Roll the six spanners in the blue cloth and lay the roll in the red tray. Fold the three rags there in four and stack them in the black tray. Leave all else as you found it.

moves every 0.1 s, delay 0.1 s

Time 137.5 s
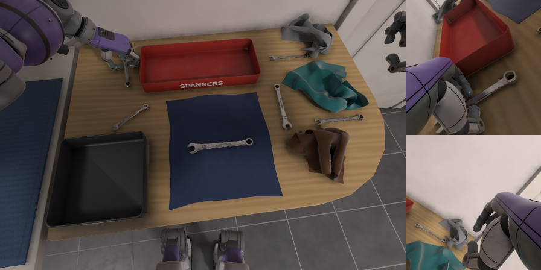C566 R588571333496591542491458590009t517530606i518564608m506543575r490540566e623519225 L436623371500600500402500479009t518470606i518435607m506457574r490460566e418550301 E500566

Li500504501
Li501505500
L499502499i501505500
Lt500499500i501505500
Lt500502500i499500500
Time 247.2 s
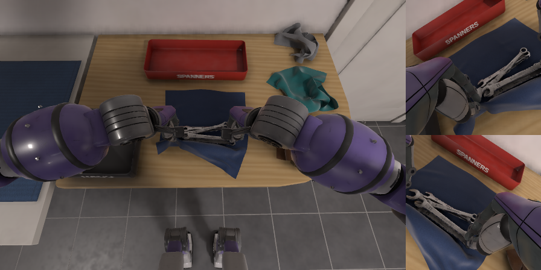C566 R517622308488597480494520598000t513544623i522552626m504551625r487550621e591581259 L477622309512597479493479402000t516456622i521443624m504446623r488448621e398573268 E500566

R500501491506509499500t500477501i501518502m500516501r500518501
R499501489509512499500t500476501i500520501m500516500r500521500e495508487
R499501488509513498500i499515499m500514499r500513499
R498502488509513498500t501494500i499507498r500507499
R499502488509513498500
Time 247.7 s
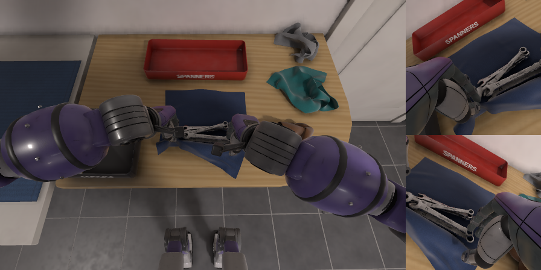C566 R517622304487599495514507599039t514519624i522575627m504572625r487573622e588586251 L477622309512597479493479402000t516456622i521443624m504446623r488448621e398573268 E500566

R499503488509513498500i500500499
R499507488507510498500
R499511489504506499500t501501500i499499500
R499517491
R499522492501501500500
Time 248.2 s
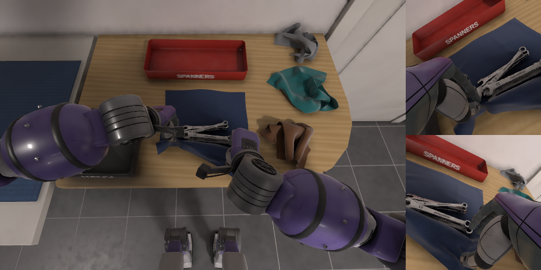C566 R516626298490599508531495595041t515519624i521575625m504575625r487575621e584590243 L477622309512597479493479402000t516456622i521443624m504446623r488448621e398573268 E500566

R500520496
R500515498
R500507500
hold
hold
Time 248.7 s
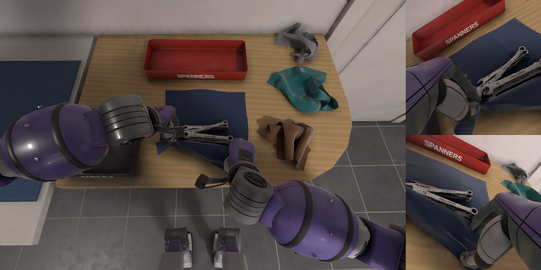C566 R516633297490599509531494595040t515519624i521574625m504575625r487575621e584590241 L477622309512597479493479402000t516456622i521443624m504446623r488448621e398573268 E500566

hold
hold
R500502500
R500503501
R500504501
R500504500
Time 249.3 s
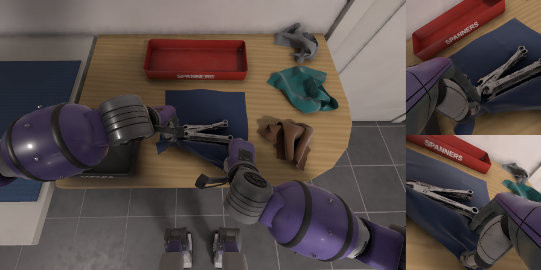C566 R516634297490599509531494595041t515519624i521574625m504575625r487575621e584590241 L477622309512597479493479402000t516456622i521443624m504446623r488448621e398573268 E500566

R500504500
hold
hold
Rt501500501
R501503500
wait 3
Rt500505500i500495500m500495500r500495500
R500503500
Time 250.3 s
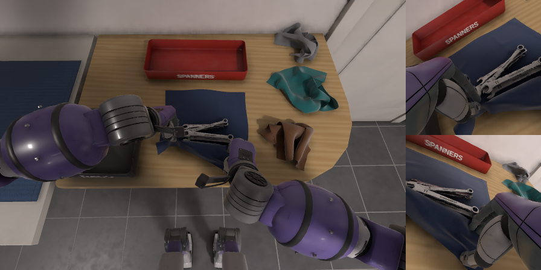C566 R516634297490599509531495595039t515520625i521573626m504574625r487574621e584590241 L477622309512597479493479402000t516456622i521443624m504446623r488448621e398573268 E500566

Rt500506500i500494500m500495500r500495500
Rt500506500i500494500m500495500r500495500
Rt500505500i500494500m500495500r500495500
Rt500506500i500494500m500495500r500495500
Rt500506500i500494500m500495500r500495500
